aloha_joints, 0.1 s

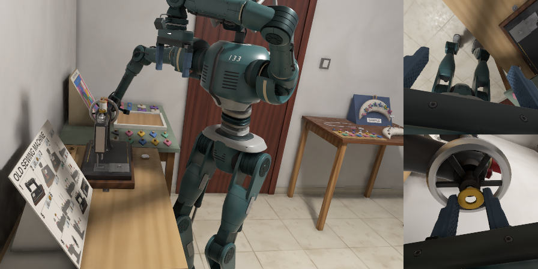R joints 18 86 -91 68 45 97 -95, 289 -504 197, 71 70 11, -41 28 86, 34. L joints 126 20 -98 89 -56 96 -111, 414 44 486, 0 0 -100, 0 -100 0, 110. Torso joints 454. Base. Camera 1144 810 641, -73 -61 -32, -67 73 13
[2.207, 0.346, -1.706, 1.560, -0.976, 1.668, -1.939, 1.00, 0.310, 1.510, -1.589, 1.195, 0.794, 1.695, -1.657, 0.31, 0.454, 0.000, 0.000, 0.000]

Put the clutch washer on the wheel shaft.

[2.207, 0.347, -1.706, 1.560, -0.976, 1.668, -1.939, 1.00, 0.314, 1.513, -1.584, 1.214, 0.790, 1.678, -1.664, 0.22, 0.454, 0.000, 0.000, 0.000]
